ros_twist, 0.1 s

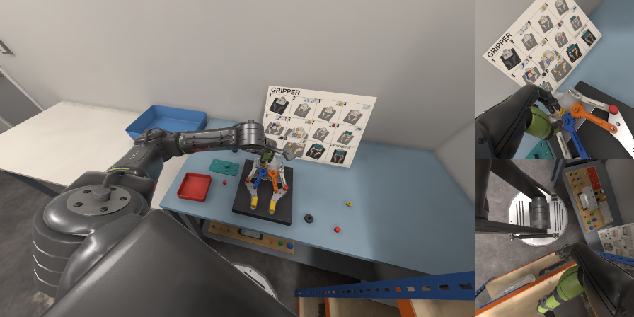R 1 -251 756, -43 -49 -76, 48 59 -65, 96, tips 15 -12 123, 21 106 124, 4 106 125, -13 107 122, -28 104 102. L 466 164 959, 0 -2 -100, -100 -1 0, 20, tips 15 -30 124, 24 -64 126, 6 -64 125, -10 -40 66, -21 -39 59. Base. Head 33 49. Camera 85 43 1425, 55 36 -76, 55 -84 0

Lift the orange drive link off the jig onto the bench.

right_twist: {linear: {x: 0.000, y: 0.000, z: 0.000}, angular: {x: 0.00, y: 0.00, z: 0.00}}
right_gripper: {position: 0.096}
right_thumb: {thumb_x: 0.000, thumb_y: 0.000, thumb_z: 0.000}
right_index: {index_x: 0.000, index_y: 0.000, index_z: 0.000}
right_middle: {middle_x: 0.000, middle_y: 0.000, middle_z: 0.000}
right_ring: {ring_x: 0.000, ring_y: 0.000, ring_z: 0.000}
right_little: {little_x: 0.000, little_y: 0.000, little_z: 0.000}
left_twist: {linear: {x: 0.024, y: -0.096, z: -0.034}, angular: {x: 0.03, y: 0.03, z: 0.19}}
left_gripper: {position: 0.021}
left_thumb: {thumb_x: 0.000, thumb_y: 0.000, thumb_z: 0.000}
left_index: {index_x: 0.000, index_y: 0.000, index_z: 0.000}
left_middle: {middle_x: 0.000, middle_y: 0.000, middle_z: 0.000}
left_ring: {ring_x: 0.000, ring_y: 0.000, ring_z: 0.000}
left_little: {little_x: 0.000, little_y: 0.000, little_z: 0.000}
cmd_vel: {linear: {x: 0.000, y: 0.000}, angular: {z: 0.00}}
head: {pan: 0.00, tilt: 0.00}
